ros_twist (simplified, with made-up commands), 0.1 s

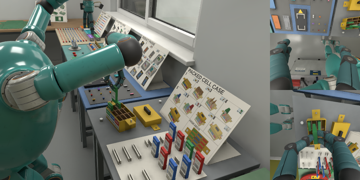R 421 52 188, 3 0 -100, 99 17 3, 6, tips 0 -11 145, 12 12 147, -12 13 146. L 370 356 405, 0 -1 -100, 0 -100 1, 126, tips 0 75 145, 12 -74 147, -12 -74 147. Base. Camera 114 -907 696, 35 81 -46, 92 -38 5

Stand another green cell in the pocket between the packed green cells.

right_twist: {linear: {x: -0.005, y: 0.007, z: -0.026}, angular: {x: 0.04, y: 0.00, z: -0.09}}
right_gripper: {position: 0.000}
right_thumb: {thumb_x: 0.000, thumb_y: 0.000, thumb_z: 0.000}
right_index: {index_x: 0.000, index_y: 0.000, index_z: 0.000}
right_middle: {middle_x: 0.000, middle_y: 0.000, middle_z: 0.000}
left_twist: {linear: {x: 0.000, y: 0.000, z: 0.000}, angular: {x: 0.00, y: 0.00, z: 0.00}}
left_gripper: {position: 0.126}
left_thumb: {thumb_x: 0.000, thumb_y: 0.000, thumb_z: 0.000}
left_index: {index_x: 0.000, index_y: 0.000, index_z: 0.000}
left_middle: {middle_x: 0.000, middle_y: 0.000, middle_z: 0.000}
cmd_vel: {linear: {x: 0.000, y: 0.000}, angular: {z: 0.00}}
